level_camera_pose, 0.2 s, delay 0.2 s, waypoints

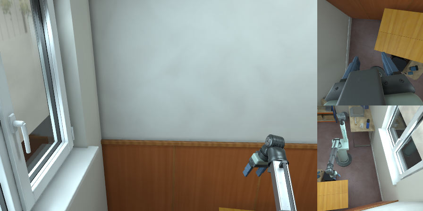R 460 883 1151, -27 94 23, 94 20 27, 66. Camera 2099, 0 41 91, 100 0 0
R615721538473594523594520527066

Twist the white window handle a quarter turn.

R591711531462588528588525540066
